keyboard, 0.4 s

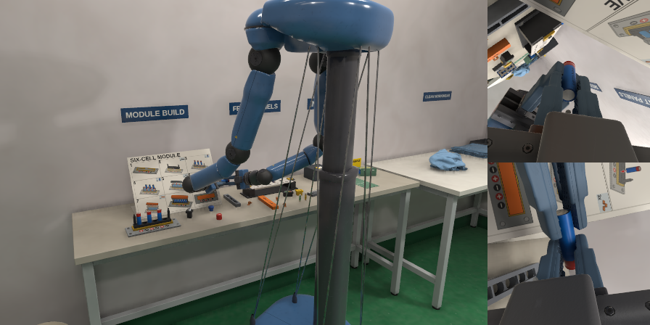R -91 526 1663, -82 24 51, -9 -95 30, 17. L -119 522 1639, 56 20 80, -47 -72 51, 17. Base. Camera 645, 0 25 97, 100 1 0

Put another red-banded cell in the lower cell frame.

R> z15 L> x4
